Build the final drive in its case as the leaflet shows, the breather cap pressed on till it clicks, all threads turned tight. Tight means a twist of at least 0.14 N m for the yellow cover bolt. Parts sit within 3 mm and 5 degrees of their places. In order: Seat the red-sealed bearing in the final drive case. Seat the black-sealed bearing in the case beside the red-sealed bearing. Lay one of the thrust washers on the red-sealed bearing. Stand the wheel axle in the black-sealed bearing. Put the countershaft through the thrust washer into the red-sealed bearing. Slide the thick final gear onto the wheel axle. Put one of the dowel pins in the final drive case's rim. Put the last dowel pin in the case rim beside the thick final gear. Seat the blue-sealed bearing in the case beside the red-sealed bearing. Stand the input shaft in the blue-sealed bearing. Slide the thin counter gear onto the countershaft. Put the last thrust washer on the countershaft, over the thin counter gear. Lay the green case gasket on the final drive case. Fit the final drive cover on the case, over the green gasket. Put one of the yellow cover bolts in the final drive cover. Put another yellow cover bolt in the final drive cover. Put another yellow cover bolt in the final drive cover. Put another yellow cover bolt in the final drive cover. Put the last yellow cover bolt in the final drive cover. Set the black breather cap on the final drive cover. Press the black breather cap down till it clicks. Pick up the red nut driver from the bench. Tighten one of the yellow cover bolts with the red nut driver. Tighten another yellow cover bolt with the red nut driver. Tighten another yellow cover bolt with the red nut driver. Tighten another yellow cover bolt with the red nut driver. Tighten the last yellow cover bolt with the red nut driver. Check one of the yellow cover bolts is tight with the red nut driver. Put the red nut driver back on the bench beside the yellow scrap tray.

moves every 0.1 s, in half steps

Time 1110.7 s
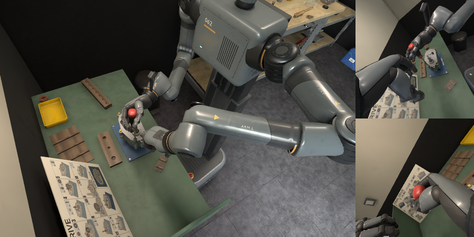C555 R478668353509501400406533492011t517534623i525561624m506562624r486563621e530679482 L503663331500600501578501438058t516491624i527416625m506416625r487460567e607596307

R508500501495466510500t500490500
R510500503497452508500t500496500
R512500505498438506500
R513500509498428504500
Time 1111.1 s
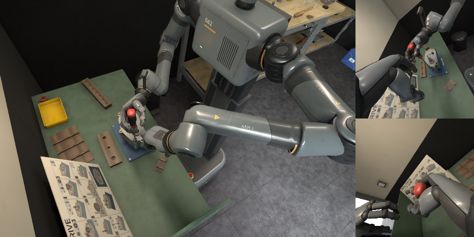C555 R482668353542500409412527460029t517524623i526569625m506569625r485569621e503671493 L503663331499600501579501438058t516491624i527416625m506416625r487460567e607596307

R511500513500424502500
R509500513502422502500
R505500514504424500500
R501498518504426500500e399378424
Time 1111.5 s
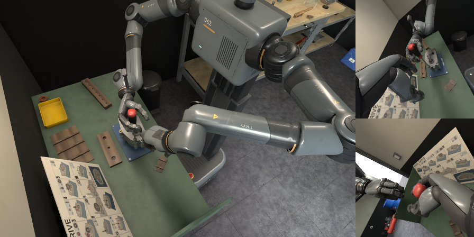C555 R486668357584499446448526419029t517524624i526569625m506569625r485569621e466641489 L503663331500600500579501438058t516491624i527416625m506416625r487460567e607596307

R500498520506426500500e435418409
R500500520508422501500
R501500518510426501500
R501500514512438501500
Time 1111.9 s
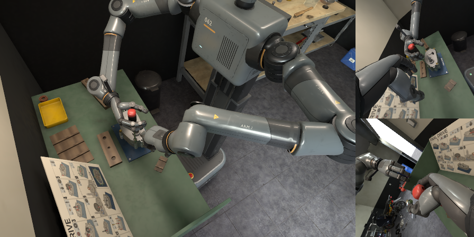C555 R486667363600500497497530405029t517524624i526569625m506569625r485569621e455628468 L503663331500600500579501438058t516491624i527416625m506416625r487460567e607596307

R501500510510456503500
R502500506506476502500
hold
hold
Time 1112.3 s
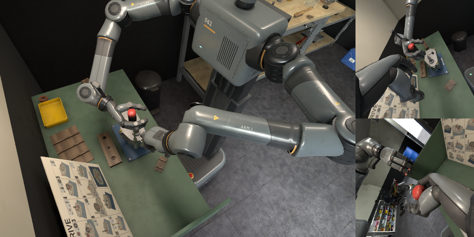C555 R486667365598500518517535408029t517524624i526569625m506569625r485569621e455626459 L503663330500600501578501438058t516491624i527416625m506416625r487460567e607596307

hold
hold
R500500496504502500500t500503500i500497500m500498500r500499500
R500500496506502500500t500506500i499494500m500495500r500495500
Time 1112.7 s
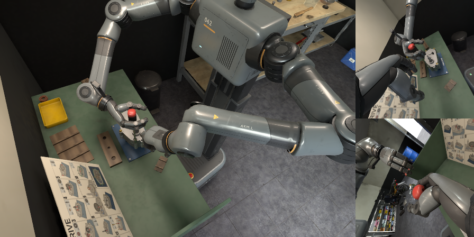C555 R486667365598500517516536408028t517524624i525569625m506569625r485569621e455626459 L503663331500600501578501438058t516491624i527416625m506416625r487460567e607596307

Rt500506500i499494500m500495500
R502500502502500500500t500505500i499493500m500495500r500495500
R500500502502498500500t500504500i499493500m500495500r500495500
Rt500504500i499493500m500495500r500495500
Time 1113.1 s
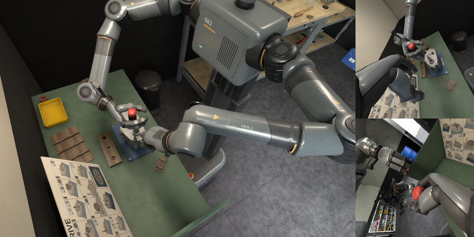C555 R486667365598500518516538409014t517531624i525561625m506563625r486563621e455625458 L503663331500600501578501438058t516491624i527416625m506416625r487460567e607596307

Rt500504500i499493499m500495500r500495500
Rt500504500i499493499m500495500r500495500
R502500498500514500500t500499500m500495500r500501500
R502500494500530500500m500494500
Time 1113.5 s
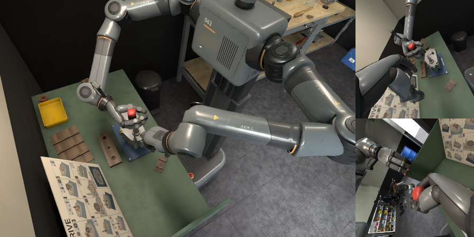C555 R486668364599500514513538408004t517534624i524552625m506557625r486559621e454625460 L503663330500600501579501438058t516491624i527416625m506416625r487460567e607596307

R501500492500544500500t500501500m500497500r500499500
R499498490500554500500t500507498i500498499m500500499r500499500e504498579
R497498488500560500500t501512497i500495498m500499498e510498583
R497498488500560500500t501514495i500494497r500498499e515506573
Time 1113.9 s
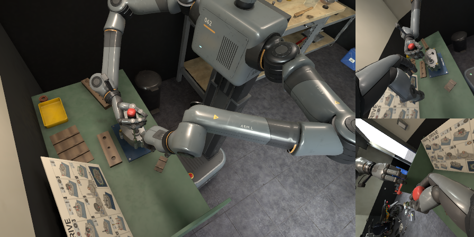C555 R486668361597500477478537410000t517537623i524550624m506554624r486560621e455625475 L503663331500600501578501438058t516491624i527416625m506416625r487460567e607596307

R499500490500552500500i500495498m500498499e521518566
R501500492500538500500t501510497
R500500496500522500500r500499500
R500500500t502508498
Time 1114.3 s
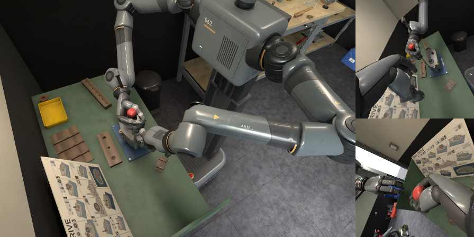C555 R485668358587501450453537419000t516540622i524550624m506552623r486560621e459630486 L503663331500600501578501438058t516491624i527416625m506416625r487460567e607596307

hold
Rt502509497
hold
hold
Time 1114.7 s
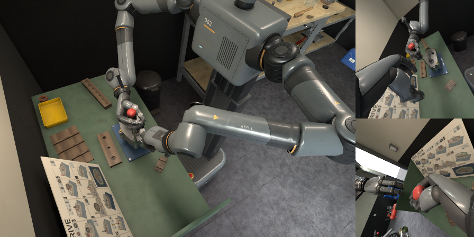C555 R485668358586501450453537420000t517540622i524550624m506552623r486560621e460630486 L503663331500600501579501438058t516491624i527416625m506416625r487460567e607596307

hold
R502498502
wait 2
R502500502502500498500
hold
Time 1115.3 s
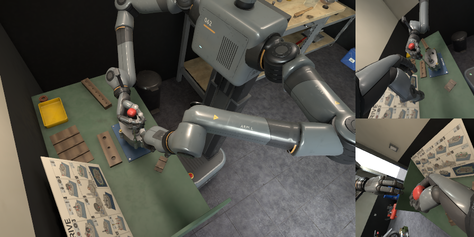C555 R485668358586501450453537420000t517540622i524550624m506552623r486561621e460630486 L503663331500600501578501438058t516491624i527416625m506416625r487460567e607596307

R500498498500512498500
R500500496500530498500
R498500494500546498500
R496498494500556500500
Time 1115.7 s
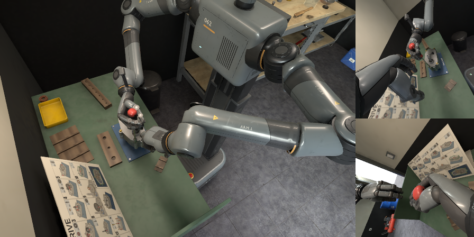C555 R484668356575500434439537430000t517540622i524550624m506552623r486561621e467641493 L503663330500600501579501438058t516491624i527416625m506416625r487460567e607596307

R492500493502562498500e651652525
R486500493500568498500e681648496
R483500493500572498500e701628463
R482500495500570496500e695592442
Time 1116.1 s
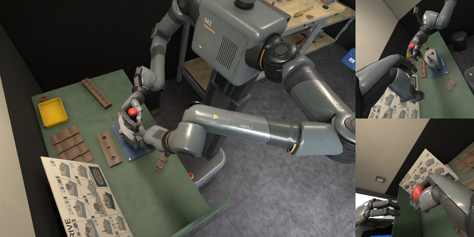C555 R481668354537501407413536466000t516540622i524550624m506552623r486561621e503671493 L503663331500600501578501438058t516491624i527416625m506416625r487460567e607596307

R486500497500562496500e674556431
R490498499500546498500e633528440
R494498500500524498500
hold
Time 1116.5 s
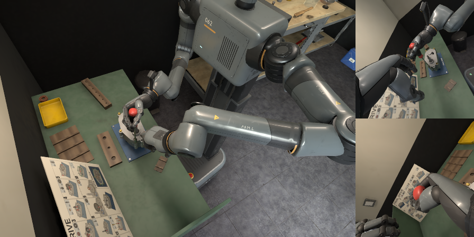C555 R478668353506501400407537495000t516540622i524550624m506552623r486561621e529678482 L503663330500600501578501438058t516491624i527416625m506416625r487460567e607596307

R498500502
hold
Rt502507498i500496499m500501501r500499499
R502500500498500502500t501499499i500505500m500507501r500502500
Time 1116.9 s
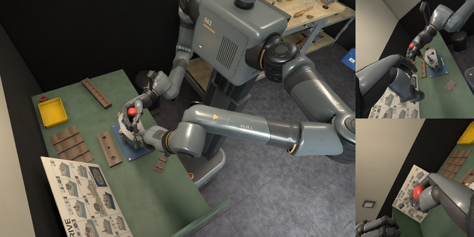C555 R477668354505501400407537496000t516540622i524550624m506552623r486561621e530678482 L503663331500600501578501438058t516491624i527416625m506416625r487460567e607596307

R502500500498496506500t500489501i501514501m500514501r499506500
R502500500499488510500t500485502i502517501m500514501
R504500500499478510500t500485502i501515501m500511501r499507500
R506500502499464510500t500492501r500504500
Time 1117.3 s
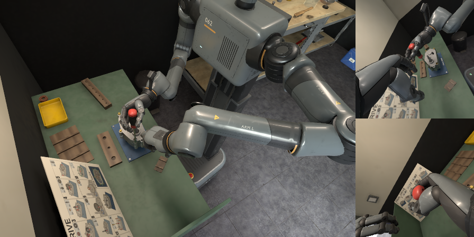C555 R478668353514500401406531487023t517527624i525566625m506567624r486567621e525678485 L503663330500600501579501438058t516491624i527416625m506416625r487460567e607596307

R510500505497448508500
R514500505498434506500
R515500509500424504500
R513500513500418502500
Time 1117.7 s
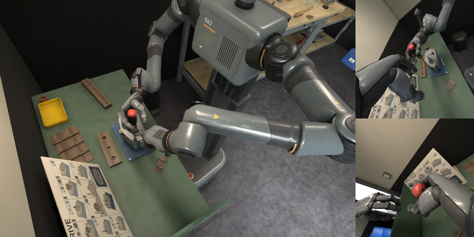C555 R483668355557500418421526445029t517524624i526569625m506569625r485569621e488662495 L503663331500600500579501438058t516491624i527416625m506416625r487460567e607596307

R509500517502414500500e334350461
R503500518504412500500
R502502520506412500500
R500498522508418499500
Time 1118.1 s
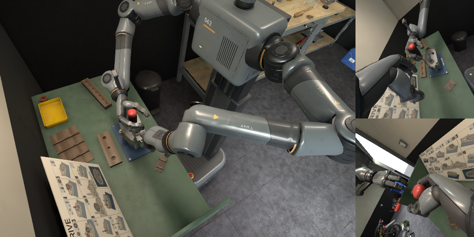C555 R486667360595499468470527408029t517524624i526569625m506569625r485569621e461636482 L503663331500600500579501438058t516491624i527416625m506416625r487460567e607596307

R500500520512424501500
R501500516512436503500
R499500510510452503500
R502500506506474500500
